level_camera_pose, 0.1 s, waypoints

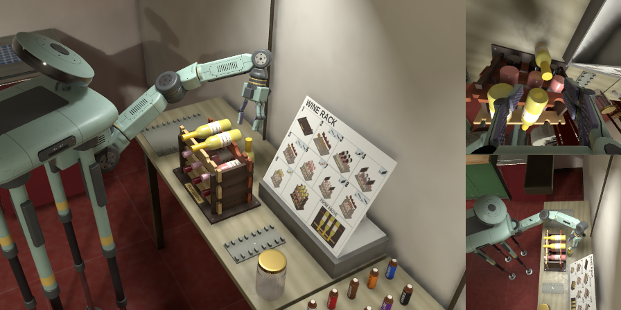R 70 986 1500, -18 92 -35, 73 -11 -68, 73. Base. Camera 1238, 1 60 80, 100 -1 0
R518747625482592465573489432073 B500500500

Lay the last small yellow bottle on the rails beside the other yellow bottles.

R521752627480587455589498455073
